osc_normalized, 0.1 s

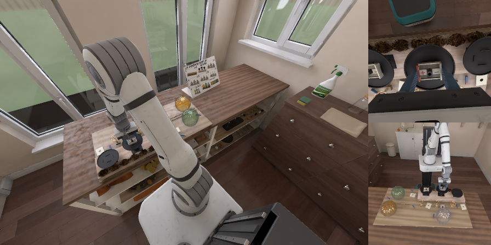R 507 78 150, 1 0 -100, 15 99 0, 53. Base. Head -40 49. Camera -17 100 791, 50 -42 -76, -64 -77 0

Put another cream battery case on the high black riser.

[0.000, 0.000, 0.000, 0.000, 0.000, 0.000, 0.24, 0.000, 0.000, 0.000, 0.000, 0.000]
